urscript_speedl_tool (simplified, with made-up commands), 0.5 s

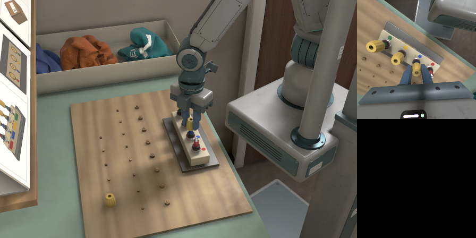R 35 758 915, 1 100 0, 80 -1 -60, 24. Base. Camera 867, 0 63 78, 100 0 0

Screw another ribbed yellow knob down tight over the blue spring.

speedl(in_tool([0.000, 0.000, 0.001, 0.00, -0.01, 1.06]), a=5)
rq_move(176)
set_base([0.000, 0.000, 0.000])
